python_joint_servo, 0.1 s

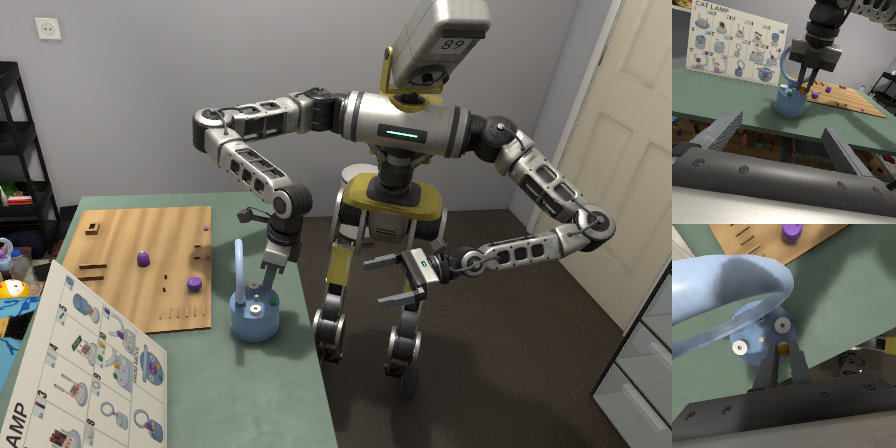R joints 92 41 -98 100 -98 93 -39, 458 -213 109, 3 -21 -98, -99 -15 0, 16. L joints 55 54 -86 118 28 -2 -148, 419 13 129, 40 -89 -21, -91 -41 -1, 110. Torso joints 350. Base. Camera 1208 40 798, -82 -13 -56, -22 97 9
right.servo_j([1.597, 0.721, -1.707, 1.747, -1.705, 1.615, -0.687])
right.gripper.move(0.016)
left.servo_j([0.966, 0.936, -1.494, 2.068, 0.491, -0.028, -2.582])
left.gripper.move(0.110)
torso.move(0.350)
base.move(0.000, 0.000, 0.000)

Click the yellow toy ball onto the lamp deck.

right.servo_j([1.583, 0.720, -1.714, 1.745, -1.718, 1.600, -0.684])
right.gripper.move(0.000)
